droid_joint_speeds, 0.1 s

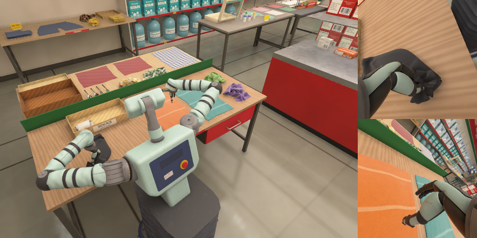R joints 115 103 -95 116 -141 94 -121, 535 -434 903, 0 0 -100, 70 -72 0, 59, tips 13 3 104, 18 75 106, 3 75 106. L joints 70 74 -50 122 118 -108 35, 444 249 782, -27 50 -83, -39 73 56, 0, tips 13 -34 104, 18 -46 106, 3 -44 104. Torso joints 111. Base. Camera -510 396 1814, 58 -50 -64, -65 -76 0

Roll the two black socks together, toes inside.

[0.00, 0.00, 0.00, 0.00, 0.00, 0.00, 0.00, 0.26, 0.000, 0.000, 0.000, 0.000, 0.000, 0.000, 0.000, 0.000, 0.000, -0.19, 0.08, 0.19, 0.10, -0.12, 0.27, -0.17, 0.73, 0.001, 0.018, 0.002, -0.001, -0.017, -0.011, 0.014, -0.045, 0.001, 0.000, 0.000, 0.000, 0.00]
